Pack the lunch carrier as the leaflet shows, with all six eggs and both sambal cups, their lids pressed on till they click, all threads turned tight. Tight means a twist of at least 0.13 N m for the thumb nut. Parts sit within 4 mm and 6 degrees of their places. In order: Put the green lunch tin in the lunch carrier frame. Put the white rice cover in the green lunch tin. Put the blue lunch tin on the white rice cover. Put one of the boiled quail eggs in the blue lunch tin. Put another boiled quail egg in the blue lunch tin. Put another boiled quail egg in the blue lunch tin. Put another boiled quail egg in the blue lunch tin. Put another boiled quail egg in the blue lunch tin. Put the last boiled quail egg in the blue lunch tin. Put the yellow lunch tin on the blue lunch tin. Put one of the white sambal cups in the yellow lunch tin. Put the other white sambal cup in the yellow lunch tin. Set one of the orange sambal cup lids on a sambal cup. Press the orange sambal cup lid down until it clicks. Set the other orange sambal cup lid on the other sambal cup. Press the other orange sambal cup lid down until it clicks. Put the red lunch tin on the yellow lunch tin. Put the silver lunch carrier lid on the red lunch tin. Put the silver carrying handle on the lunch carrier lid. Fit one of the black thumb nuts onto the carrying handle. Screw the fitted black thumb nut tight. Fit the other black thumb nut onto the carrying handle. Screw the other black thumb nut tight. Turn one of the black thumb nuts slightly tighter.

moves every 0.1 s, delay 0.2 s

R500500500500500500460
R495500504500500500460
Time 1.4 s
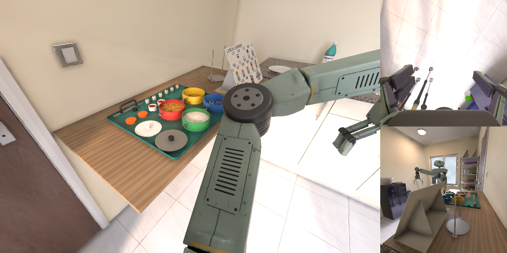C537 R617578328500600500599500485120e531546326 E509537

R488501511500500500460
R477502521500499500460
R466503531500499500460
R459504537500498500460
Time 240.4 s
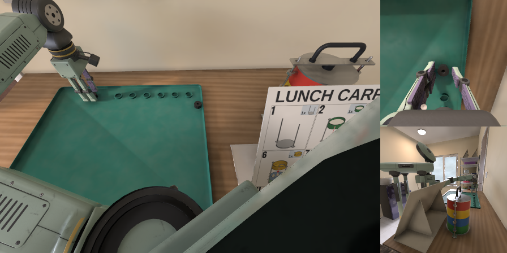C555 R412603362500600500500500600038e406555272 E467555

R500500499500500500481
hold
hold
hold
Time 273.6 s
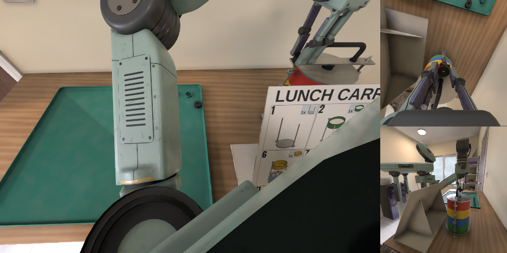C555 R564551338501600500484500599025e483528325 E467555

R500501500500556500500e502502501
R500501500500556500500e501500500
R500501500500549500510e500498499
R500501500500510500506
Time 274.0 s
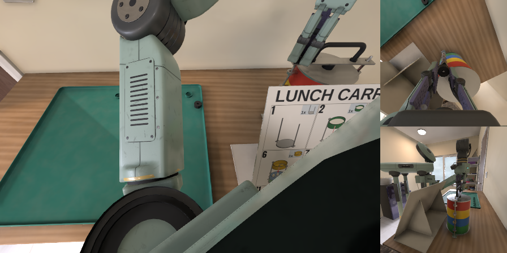C555 R564551338500600500553500585025e484532327 E467555

R500501501500470500500
R500499501500448500500
R500499500500444500500e496486491
R500500500500444500500e497492494
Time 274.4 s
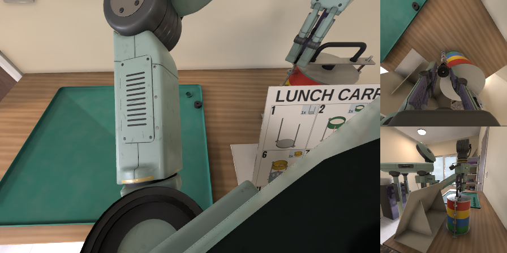C555 R564551338500600499561500580031e483529326 E467555

R500500500500444500500e499499499
R499500500500444500500e499499499
R500500500500451500489e500502502
R500500500500489500500
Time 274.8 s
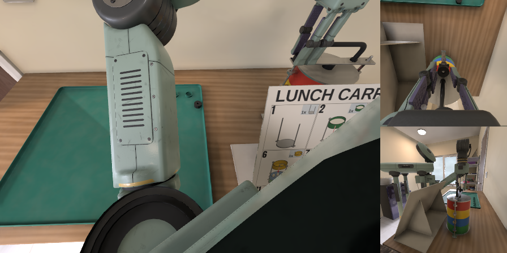C555 R564551338500600500494500600031e482525323 E467555

R501500500500531500500
R500500500500552500500
R500500500500556500500
R501500500500556500500e504507504
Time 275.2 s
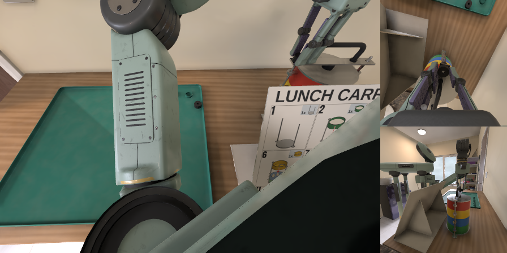C555 R564551338500600500485500599025e483528325 E467555

R501500499500556500500e501500500
R501500499500557500500e500498499
R500500499500549500510e500498499
R500500500500512500506
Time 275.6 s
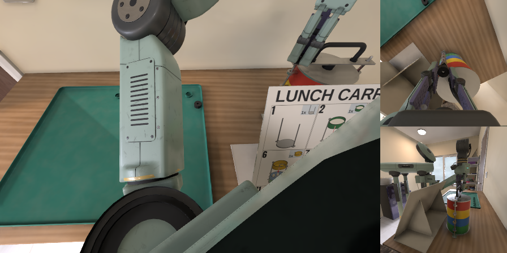C555 R564551338500600500561500579025e485532327 E467555

R500500500500470500500
R500500500500448500500
R500500500500443500500e494486490
R500500500500444500500e496491494
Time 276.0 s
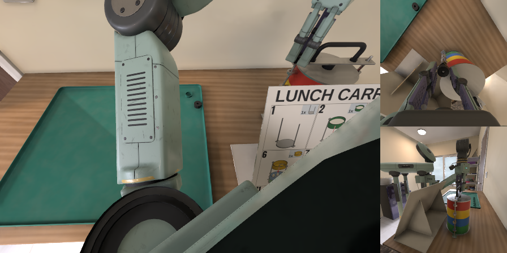C555 R564551338500600500561500579031e484529326 E467555

R499500501500443499500e498499499
R499500500500444500500e498500499
R500500500500451500489e500503502
R501499500500489500500
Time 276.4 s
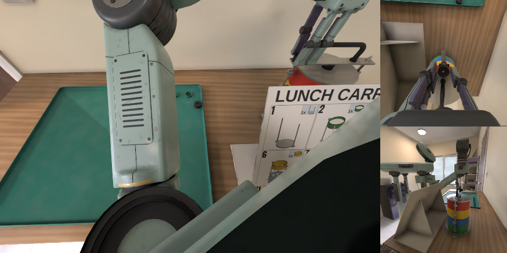C555 R564551338501600500483500599031e482525323 E467555

R500500500500530500500
R501500499500552500500
R501500499500557500500e506515509
R500500499499557500500e502508504
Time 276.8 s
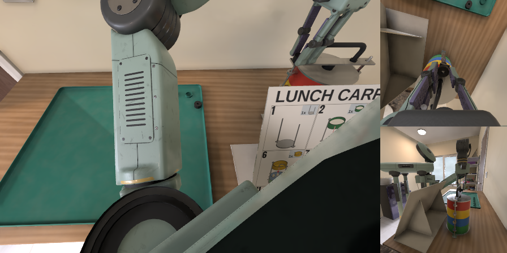C555 R564551338500600500484500599025e483528325 E467555

R500500499499557500500e501502501
R500500499500557500500e501500500
R500500499500552500500e501500500
R500500500500533500500
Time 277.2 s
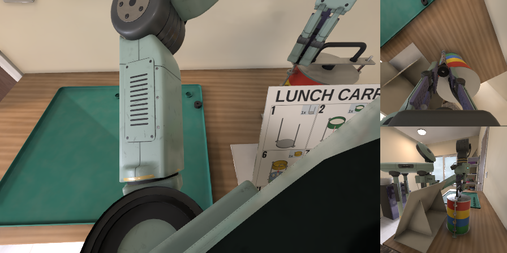C555 R564551338500600500562500578025e484532327 E467555

hold
hold
R500500500500500500500
hold
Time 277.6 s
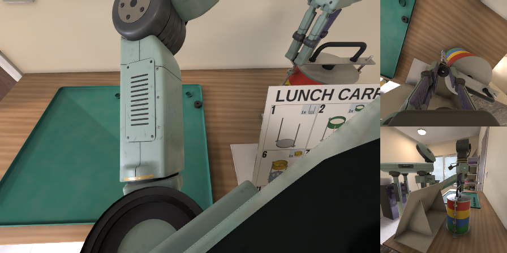C555 R564551338500600500588500548025e485532328 E467555

R500500500500496500510
R500500500500477500506
R500500500500457500500
R500500500500446500500
R500500500500444500500e494486491
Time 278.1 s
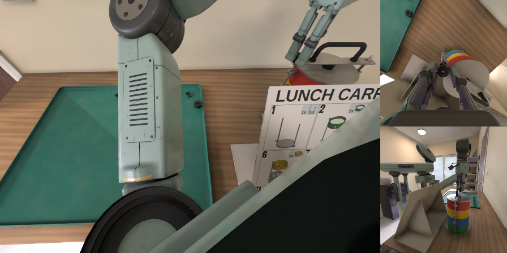C555 R564551338500600500580500559029e484531327 E467555

R500500500500444500500e496491494
R499500500500445500500e498499499
R499500500500444500500e498500499
R500500500500451499486e500503502
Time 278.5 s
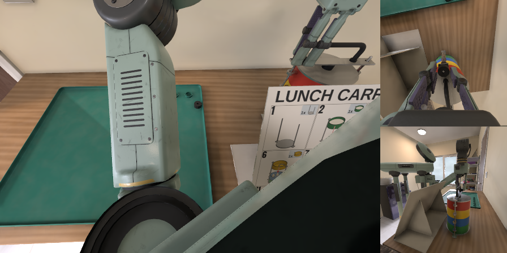C555 R564551338500600500504500600031e482525323 E467555

R500500500500489500500
R500500500500531500500
R501500500500552500500
R501500500500556500500e507515509
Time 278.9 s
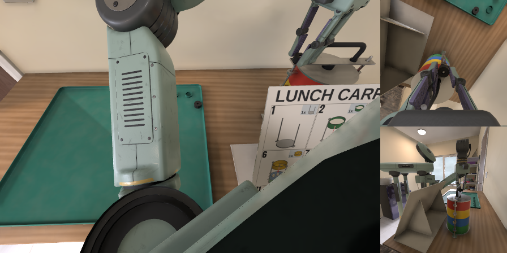C555 R564551338500600500466500594026e482527324 E467555

R501500500499557500500e505508505
R501500500499557500500e501502501
R500500500500555500500e500499500
R500500500500549500510e499498499
